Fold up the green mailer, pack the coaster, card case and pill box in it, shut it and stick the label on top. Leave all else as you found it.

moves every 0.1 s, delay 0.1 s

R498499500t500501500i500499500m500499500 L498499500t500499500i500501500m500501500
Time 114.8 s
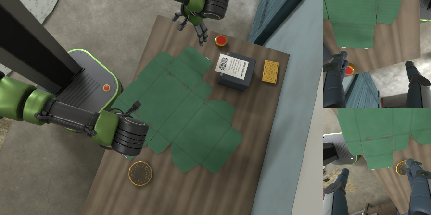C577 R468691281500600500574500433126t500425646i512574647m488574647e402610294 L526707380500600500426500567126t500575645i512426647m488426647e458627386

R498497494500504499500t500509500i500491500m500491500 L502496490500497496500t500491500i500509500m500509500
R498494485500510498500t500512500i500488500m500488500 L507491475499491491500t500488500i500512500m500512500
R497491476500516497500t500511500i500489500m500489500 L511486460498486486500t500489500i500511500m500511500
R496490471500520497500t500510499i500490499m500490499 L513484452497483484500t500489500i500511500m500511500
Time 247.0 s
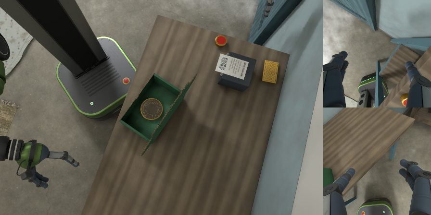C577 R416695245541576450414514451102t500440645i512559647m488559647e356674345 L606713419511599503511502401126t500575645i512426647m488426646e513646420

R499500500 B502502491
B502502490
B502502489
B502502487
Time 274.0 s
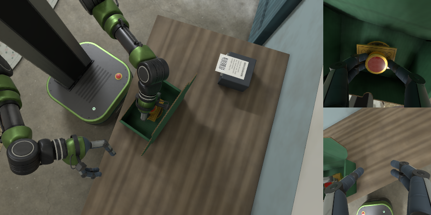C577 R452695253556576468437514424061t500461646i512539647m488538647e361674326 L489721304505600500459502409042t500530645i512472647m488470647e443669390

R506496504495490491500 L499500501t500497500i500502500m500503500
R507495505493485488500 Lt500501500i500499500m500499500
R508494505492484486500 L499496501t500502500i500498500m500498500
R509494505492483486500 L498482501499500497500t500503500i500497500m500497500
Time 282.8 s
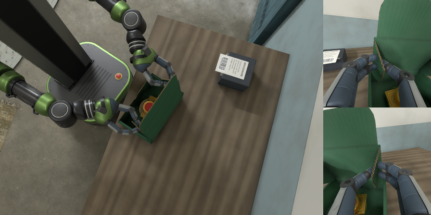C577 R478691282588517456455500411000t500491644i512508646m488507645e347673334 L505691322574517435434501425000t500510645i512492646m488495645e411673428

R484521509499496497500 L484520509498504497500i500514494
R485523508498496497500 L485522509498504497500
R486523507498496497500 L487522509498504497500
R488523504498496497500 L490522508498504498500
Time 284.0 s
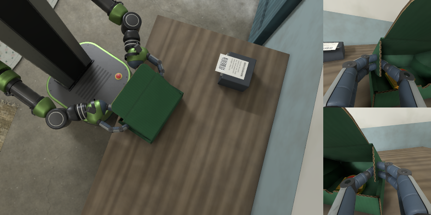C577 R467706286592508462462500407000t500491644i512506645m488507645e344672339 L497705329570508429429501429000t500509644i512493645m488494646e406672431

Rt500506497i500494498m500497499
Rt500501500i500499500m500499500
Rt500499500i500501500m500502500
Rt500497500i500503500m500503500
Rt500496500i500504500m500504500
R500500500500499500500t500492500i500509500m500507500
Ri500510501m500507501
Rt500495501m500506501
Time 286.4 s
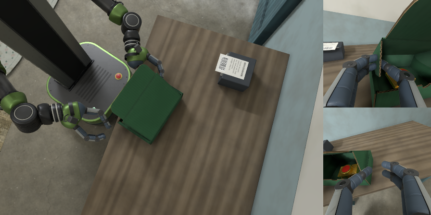C577 R450697279578550462451509413021t500480645i512518646m488518646e339669350 L497705329570508429429501430000t500509644i512494645m488493646e406672430

R519481474525500506500
R524482479525499507500
R530484486524497508500
R536486495523495510500
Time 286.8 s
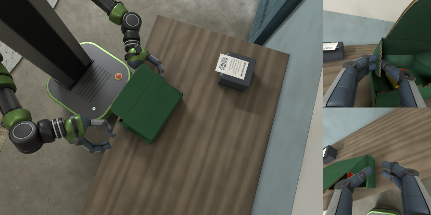C577 R457692271573564477449529419021t500480645i512518646m488518646e352673338 L497705329570508429429501430000t500509644i512494645m488493646e406672431

R542488504522492511500
R547490511521491512500
R551491515520489512500
R553492517520489513500
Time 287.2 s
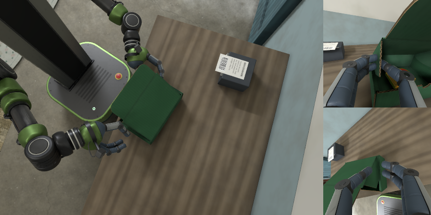C577 R470689272566575500452542423021t500480645i512518646m488518646e365674322 L497705329570508429429501430000t500509644i512494645m488493646e406672431

R554493518520489513500
R553493519520489513500
R550496522518490511500
R545501525515491509500
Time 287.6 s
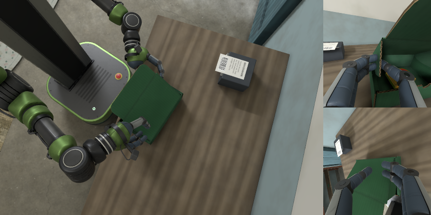C577 R487687278553581524454552428021t500480645i512518646m488518646e383670308 L497705329570508429429501430000t500509644i512494645m488493646e406672431

R538508530512493507500
R530516535
R522522537504498502500
R515526536502499501500
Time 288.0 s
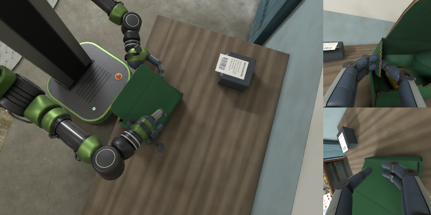C577 R499690288544581538455557431021t500480645i512518646m488518646e395665302 L497705329570508429429501430000t500509644i512494645m488493646e406672431

R509526528 Li500510496
R503523519
R500518510
hold
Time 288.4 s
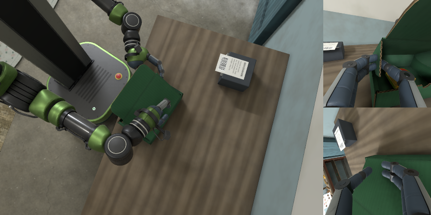C577 R502699297543581540455557432021t500480645i512518646m488518646e396666306 L497705329570508429429501430000t500509644i512494645m488493646e406672431

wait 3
Lt500491496i500508498m500508497
Rm500501500 Lt500497499i500503499m500503499
Lt500501500i500499500m500499500
Lt500502500i500498500m500498500
L499500499t500503500i500497500m500497500
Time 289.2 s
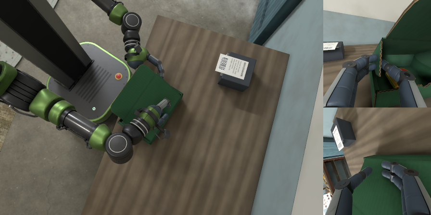C577 R502700297543581540455557432021t500480645i512518646m488518646e395666306 L497705329570508429429501430001t500511644i512493646m488492646e406672431

Lt500504500i500496500m500496500
Rm500502501 Lt500507501i500490500m500490500
R498500501
Li500494501
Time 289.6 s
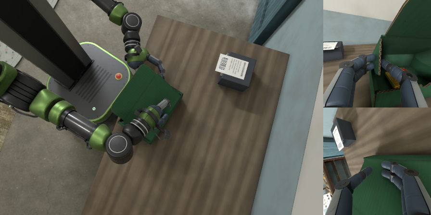C577 R502700297543581540455557432021t500480645i512518646m488517646e395666306 L497705328570508429429501430013t500516645i512486646m488486646e406672431

Rm500503501 Lt500502500m500497500
L498499501t500502500
R499500501 L494499505
L487498510
Rm500504501 L479496519501500500500i500499500
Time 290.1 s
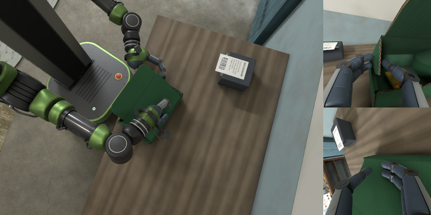C577 R502700297543581540455557432021t500480645i512518646m488517646e395666306 L497705329570508429429501430021t500519645i512482647m488481646e406672431

L473494525502499502500
L479492529505497506500
Rm500505502 L489490529509495510500
R497503502 L500488528512493513500
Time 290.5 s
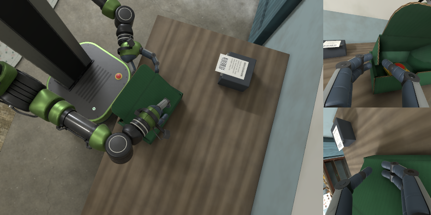C577 R502700297543581540455557432021t500480645i512518646m488518646e395666306 L490704335570512430429501429021t500520645i512481647m488481646e398669436

R495507503 L507487526514492516500
R493510504 L508487525514492517500
R493512505m500506502 L505487523514492519500
R493513506 L495488519512494520500
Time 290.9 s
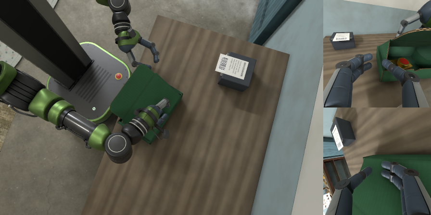C577 R501701298543581539455557431020t500480645i512518646m488516646e394666307 L491701344571532438434500425022t500520645i512481647m488481646e391666438

R493514506m500508502 L486487513510496522500
R493514506 L477487509507498523500
R495513505m500509502 L472487505506499524500
R496510503 L469487504505499525500
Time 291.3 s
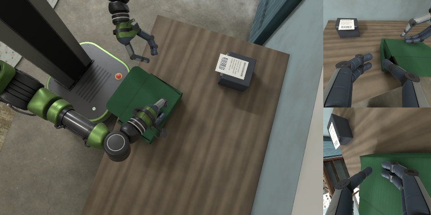C577 R500705299543581540455557431020t500480645i512518646m488516646e393667308 L488697349564555446439494421022t500520645i512481647m488481646e389665438

Rm500510502 L468487502505499525500
R500499501m500510503 L468488501505500524500
R502491499m500511503 L468488497505502522500
R504485497 L469489489504505517500
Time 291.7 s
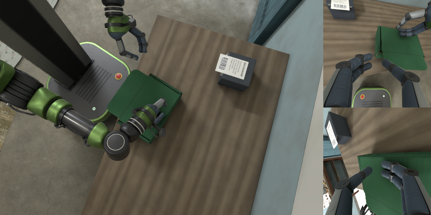C577 R499706299543581540455557431020t500480645i512518646m488516646e392667308 L477694350547573450443483420022t500520645i512481647m488481646e390665440

R506482495m500509502 L469490480504508511500
R509487493m500505501 L470492470504511505500
R511495493 L470493463503514501500
R509503494m500499500 L471493458503516498500
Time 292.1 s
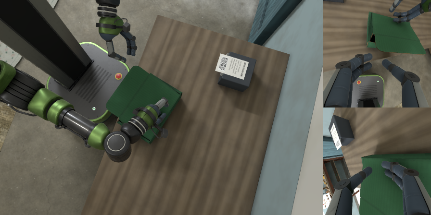C577 R501702298543581540455557432025t500480645i512518646m488525648e394667307 L467691344532581451440478423022t500520645i512481647m488481646e396667441

R506508496m500498499 L471493456503516497500
R502512498m500494498 L470493456503517497500
R500513500m500494498 L471494458502516497500
R499511501m500496499 L479495469501512498500
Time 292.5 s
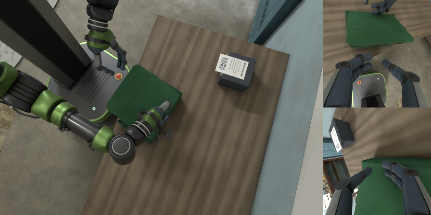C577 R504704296543581540455557432023t500480645i512518646m488522647e397665305 L458689331526582449427482434022t500520645i512481647m488481646e409671438

Rm500499501
Rm500503502 L495498494
Rm500505503
R499503503m500507503
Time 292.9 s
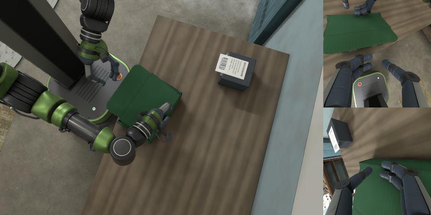C577 R504706296543581539455557431018t500480645i512518646m488513644e397665305 L453688323522582448421484441022t500520645i512481647m488481646e415672433

Rm500508504
Rm500510504 L501499499
Rm500511504 L509495494
Rm500512504 L518491487501500500500
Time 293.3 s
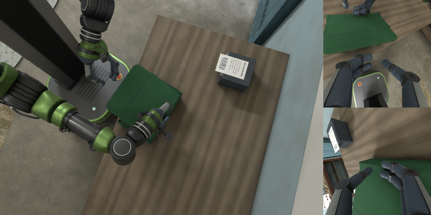C577 R504705296543581539455557431018t500480645i512518646m488513645e397665305 L453688323522582448420484442022t500520645i512481647m488481646e415673433

Rm500513504 L523490484501499500500
Rm500514505 L522493484
Rm500515505 L513505491
R498504503m500516505 L503517498
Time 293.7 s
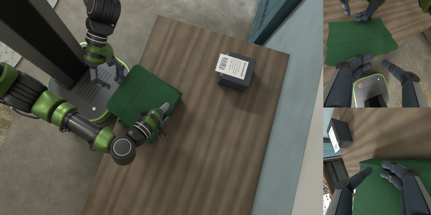C577 R504705296543581540455557431019t500480645i512518646m488513645e397665305 L459686318522583448421484441022t500520645i512481647m488481646e418674426

Rm500517505 L494528504
R497504502500499500500m500518505 L489534507
R497504502m500518504 L488536508499500499500
R497505501m500518504 L488536508497499498500
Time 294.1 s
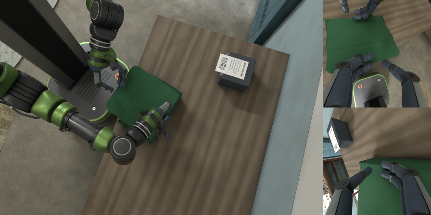C577 R504705296543581540455557431020t500480645i512518646m488515646e397665305 L459693318522583449421485441022t500520645i512481647m488481646e417674428

R496506501m500518503 L490536506495499496500
R496506501m500518503 L493534504492499494500
R496506501m500519503 L495532503489498492500
R496506502 L497530502486497490500
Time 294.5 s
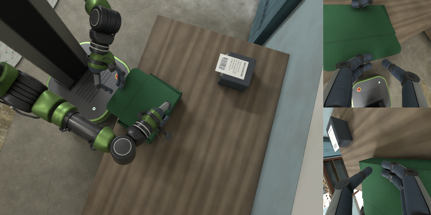C577 R504706297543581540456558431020t500480645i512518646m488516647e397665305 L456704320525580445421485441022t500520645i512481647m488481646e413672435

R496506501m500519503 L498529501484497488500
R496505501m500519503 L500528500482497487500
Rm500520503 L502527498481496486500
L505526496481496486500
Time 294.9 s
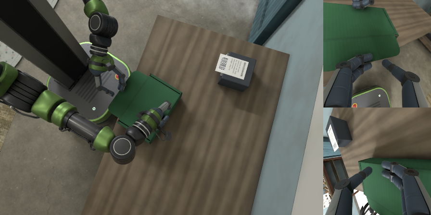C577 R503707297543581540456558431020t500480645i512518646m488517646e397665305 L456713320536566434420484442021t500520645i512482646m488481646e410670443

L508525494482496486500i500500501
R498504500 L512523493483496487500
Rm500520504 L514519491483496488500i500499501
L515515490484496489500i500497501
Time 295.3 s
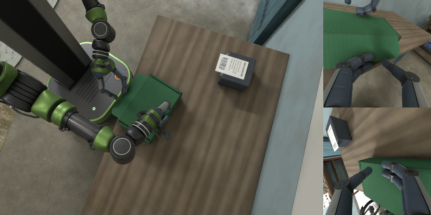C577 R503706297543581540456557431021t500480645i512518646m488517646e397665305 L458720318547545424420484441020t500520645i512484646m488481646e411669444

Rm500521504 L509507493488497491500i500496502
L501501498492498494500i500494503
L494496502495499497500i500492504
L491493503497499498500i500491504
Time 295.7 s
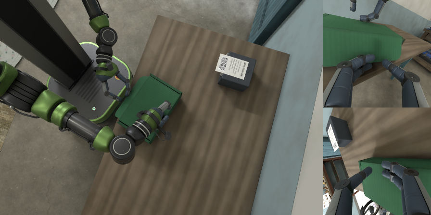C577 R503706297543581540456557431021t500480645i512518646m488518646e397665305 L461723317554528421421485441019t500520645i512487644m488481646e413671441

Rm500521504 L494491502i500490503
L499490499i500490503
R498503500 L503488497499500500500
R498502500 L505484495i500491502
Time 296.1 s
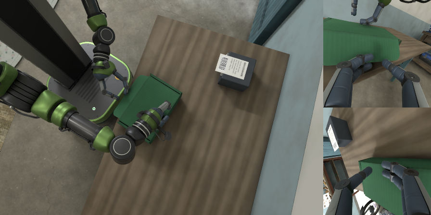C577 R503706297543581540456558431021t500480645i512518646m488518646e397665305 L459721318555525421421485440020t500520645i512483646m488482646e413670444

R499501500m500521504 L505481494m500499501
R499501500 L505478494
R499501499 L506475493
R499501499 L507473493i500490502
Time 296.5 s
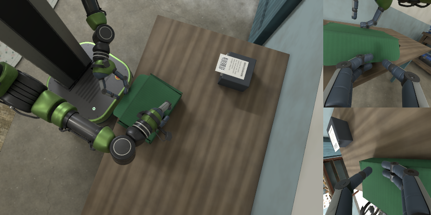C577 R504705296543581540456558431021t500480645i512518646m488519647e397665305 L460717318555525421421485440020t500520645i512483646m488482646e412670445

R500501499 L508472492m500499501
R500501499m500520503 L508472492
R501501498 L510473491i500490503
R501501498 L511474490m500499501
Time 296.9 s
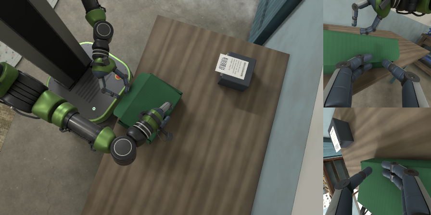C577 R504704296543581540456557431022t500480645i512518646m488519647e398664305 L462709316555525421421485440021t500520645i512481646m488481646e411669445

R501502498 L515478489500501500500
R501502498 L517483487501501501500
Rm500519503 L520490485505502504500i500492502
R499503499 L521496485509503507500i500492502
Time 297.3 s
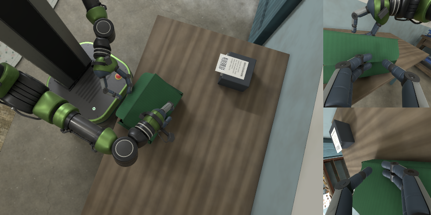C577 R506703295543581540456558431022t500480645i512518646m488519647e399664304 L465703314555526421421485440022t500520645i512481647m488481647e411670443

L520499486513503510500i500493502m500501500
R498505500 L518501488516503512500i500494502
R497506502m500516502 L509505495519503514500i500495502
R495507503m500515502 L501508501520504515500i500497501
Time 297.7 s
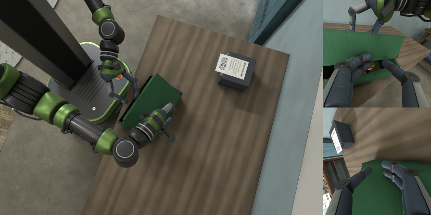C577 R506703295543581540456557431023t500480645i512518646m488522648e400663303 L471703310550539423421484441023t500520645i512478647m488481647e412672436

R494508504m500514502 L493510506521504515500m500500499
R493509504m500513502 L488510510520503514500i500498501
Rm500513502 L484508512516502511500i500499501
R495507503m500512502 L480506514512502509500i500500501
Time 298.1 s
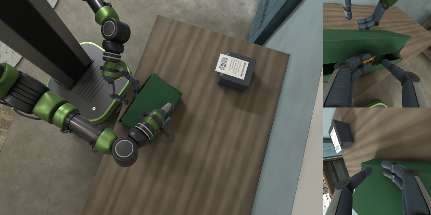C577 R505704295543581540456557431023t500480645i512518646m488521647e399664304 L470706311539562431421484441023t500520645i512478648m488482647e414673431

L477504516509502507500
L477503516507502505500i500501499
R497505503m500512503 L483501512i500503498
L490501507
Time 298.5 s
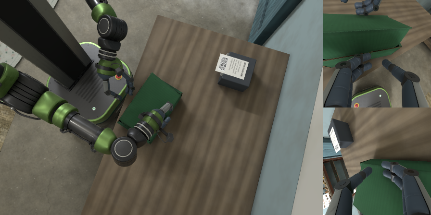C577 R505704295543581540456557431022t500480645i512518646m488520646e398664304 L463708316532572438421484441023t500520645i512478648m488481646e413672434

L496500503501500501500i500502499
Rm500511504
hold
hold
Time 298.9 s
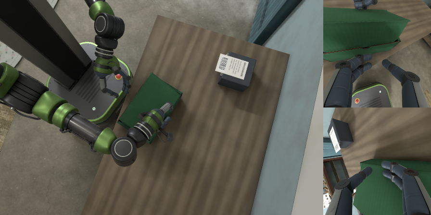C577 R504704295543581540456557431022t500480645i512518646m488520647e398664304 L461709317530574440421485441022t500520645i512481647m488481646e413672435

L506481499502499504500
Rm500511503 L512464497504497508500
L520452494506496512500
L525452492507495515500
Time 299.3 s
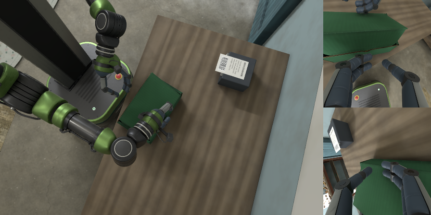C577 R504704295543581540456557431022t500480645i512518646m488520647e398664304 L463702317528577442423482439022t500520645i512481646m488481646e414672433

Rm500510503 L532458489508494517500
L537467487508493519500
L540481484508493519500
L541494482507494517500
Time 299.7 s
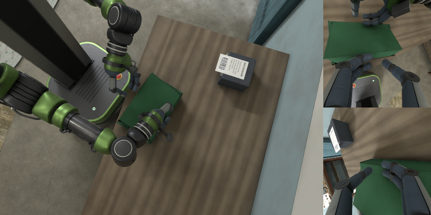C577 R504704295543581540456557431022t500480645i512518646m488519647e398664304 L472690313516585450431473433022t500520645i512481646m488481646e423674419

L538505483507496515500
L532511485505497512500
Rm500510502 L521516490503498508500
L509519496
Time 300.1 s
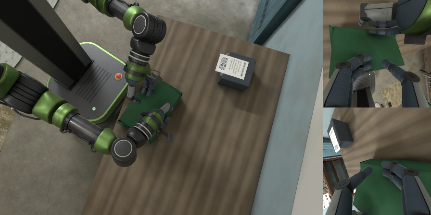C577 R504704295543581540456557431022t500480645i512518646m488519647e398664304 L484692308503590457439467428022t500520645i512481646m488481646e435673405

L500520501501499502500
L495520504
L494520505
L494520504m500500501
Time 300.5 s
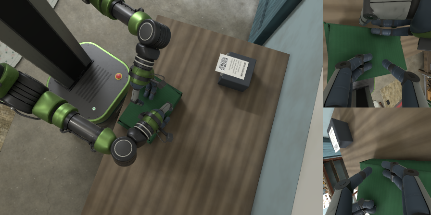C577 R504705295543581540456557431022t500480645i512518646m488520647e398664305 L485698308501591458441467427021t500520645i512481646m488482646e436673404

Rm500508502 L495520504
R498501502m500507502 L496520503m500499501
R496492500500500500500m500506502 L497519503
R493482497499500501500m500505502 L497517502
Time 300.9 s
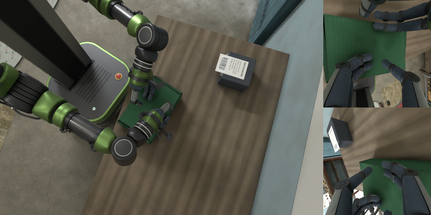C577 R504705296543581540456557431023t500480645i512518646m488522648e398665305 L483704309501591458441467427021t500520645i512481646m488483647e434673406

R483477491497499504500m500501500 L497512502
R471478486495498508500m500495498 L498506501
R460482482493498511500m500493498 L499496501m500497501
R454485479492497514500 L499487501
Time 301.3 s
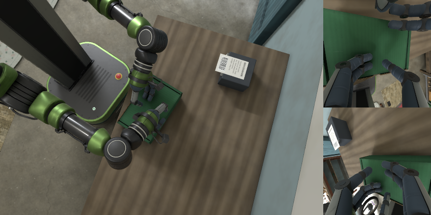C577 R498699293538585538454553429024t500480645i512518646m488523648e396665305 L483708309501591458441467427021t500520645i512481646m488483646e433674407

R450487477491497515500 L499480500
R452488477491497515500 L499477500m500499500
R464492484494498511500 L499483500m500501499
R479495491
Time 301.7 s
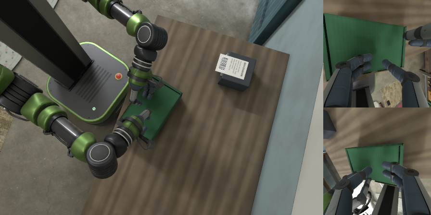C577 R483695285524592530449538423022t500480645i512518646m488519647e392667304 L483702309501591458441467427022t500520645i512481646m488480647e433674407

R491497497499499503500
L500498501
hold
hold
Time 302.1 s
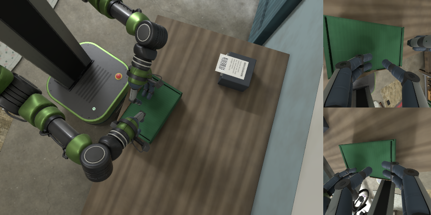C577 R480695284520594529448535422022t500480645i512518646m488519647e391667304 L483701309501591458441467427021t500520645i512481646m488482646e434673406

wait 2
L511498506501501492500t500509500i500491500m500491500
L523498511502501484500t500512500i500489500m500488500
L532497516504502479500
L535498518505502477500i500494500
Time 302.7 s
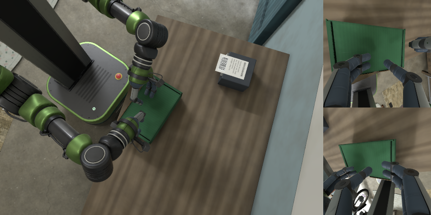C577 R480695284520594529448535422022t500480645i512518646m488519647e391667304 L486701310507591458438471427034t500526645i512475647m488476646e434673407

L536498519505502476500
L535498520506503475500
L534498521506504475500
L533499522507504476500
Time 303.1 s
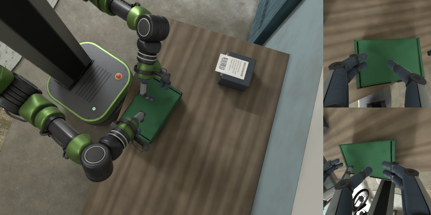C577 R480695284520594529448535422022t500480645i512518646m488519647e391667304 L498700316529588463432492427045t500532645i512470647m488470646e433674408

L532500522508505477500
L531500522509505477500
L530499522509506477500
L529499522510506478500
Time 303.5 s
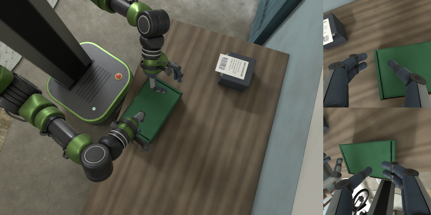C577 R480695284520594529448535422022t500480645i512518646m488519647e391667304 L509700323549581468429516431045t500532645i512470647m488470646e432674409

L527500522511507478500
L526500522512507479500
L524500523512508479500
L523500523512509480500
